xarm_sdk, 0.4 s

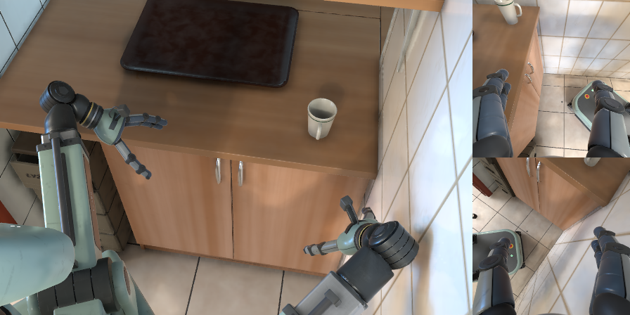R 546 -4 1002, 18 52 -83, 98 -12 13, 126, tips 0 -75 146, 12 74 147, -12 74 147. L 343 435 979, 59 -51 -62, -68 -73 -4, 126, tips 0 75 145, 12 -74 147, -12 -74 147. Camera 90 -291 1945, 33 49 -81, 82 -57 -1
right.set_servo_cartesian([545.7, -3.9, 1001.8, 171.1, -32.5, 87.8])
right.set_gripper_position(850)
right.move_thumb(0.0, -74.9, 145.6)
right.move_index(11.5, 73.6, 146.7)
right.move_middle(-11.5, 73.6, 146.7)
left.set_servo_cartesian([342.9, 434.8, 979.2, -176.7, -51.5, -45.3])
left.set_gripper_position(850)
left.move_thumb(0.0, 75.2, 145.4)
left.move_index(11.5, -74.1, 146.5)
left.move_middle(-11.5, -74.1, 146.5)

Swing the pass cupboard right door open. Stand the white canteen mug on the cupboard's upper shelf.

right.set_servo_cartesian([545.8, -4.8, 985.6, 171.1, -32.5, 87.7])
left.set_servo_cartesian([342.6, 435.3, 962.8, -176.7, -51.4, -45.3])
